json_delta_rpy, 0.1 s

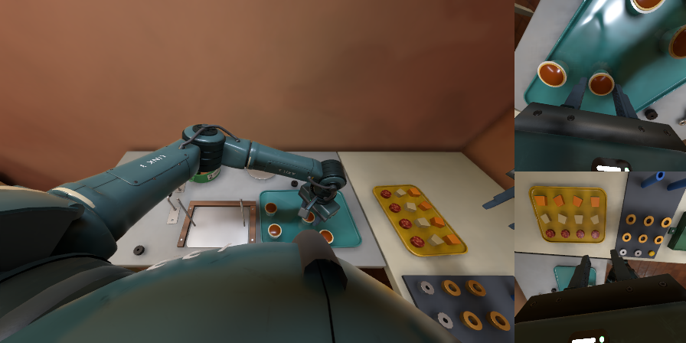R 406 -432 236, 0 0 -100, -84 -55 0, 37. L 408 -77 37, 1 0 -100, 67 74 1, 47. Base. Head 16 49. Camera 105 21 562, 63 18 -75, 27 -96 0

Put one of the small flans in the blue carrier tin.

{"left": {"grip": 0.40}}
